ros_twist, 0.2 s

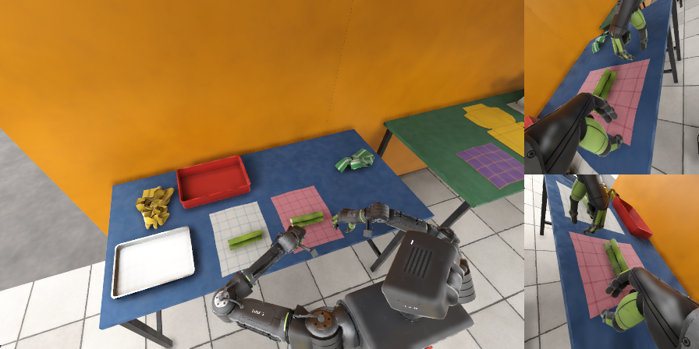R 424 -119 854, 2 3 -100, 72 70 4, 29, tips 15 24 124, 24 68 125, 6 69 125, -10 40 66, -22 39 60. L 418 105 854, 2 -2 -100, -70 72 -3, 29, tips 15 -25 124, 23 -69 125, 6 -69 125, -10 -40 66, -21 -39 60. Base. Camera -35 405 1909, 64 -19 -74, -31 -95 -2

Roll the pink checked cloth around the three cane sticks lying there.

right_twist: {linear: {x: -0.004, y: 0.007, z: 0.001}, angular: {x: 0.00, y: 0.00, z: 0.00}}
right_gripper: {position: 0.029}
right_thumb: {thumb_x: 0.000, thumb_y: 0.000, thumb_z: 0.000}
right_index: {index_x: 0.000, index_y: 0.000, index_z: 0.000}
right_middle: {middle_x: 0.000, middle_y: 0.000, middle_z: 0.000}
right_ring: {ring_x: 0.000, ring_y: 0.000, ring_z: 0.000}
right_little: {little_x: 0.000, little_y: 0.000, little_z: 0.000}
left_twist: {linear: {x: -0.003, y: -0.005, z: -0.002}, angular: {x: 0.00, y: 0.00, z: 0.00}}
left_gripper: {position: 0.030}
left_thumb: {thumb_x: 0.000, thumb_y: 0.000, thumb_z: 0.000}
left_index: {index_x: 0.000, index_y: 0.000, index_z: 0.000}
left_middle: {middle_x: 0.000, middle_y: 0.000, middle_z: 0.000}
left_ring: {ring_x: 0.000, ring_y: 0.000, ring_z: 0.000}
left_little: {little_x: 0.000, little_y: 0.000, little_z: 0.000}
cmd_vel: {linear: {x: 0.000, y: 0.000}, angular: {z: 0.00}}
